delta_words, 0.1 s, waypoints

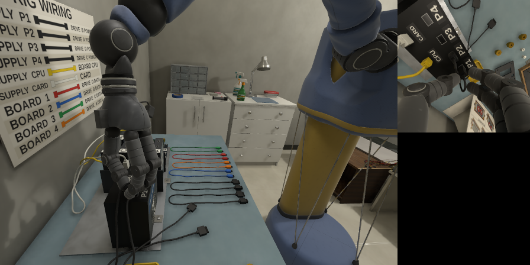R -123 253 289, 10 97 -23, 86 -20 -47, 13, tips 0 -18 177, 15 18 178, -15 17 178. Base. Camera 1231, 3 41 91, 100 -7 0

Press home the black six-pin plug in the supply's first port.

R right 0 tipnear 1 close 11t500506500i500495501m500493500 B500500500
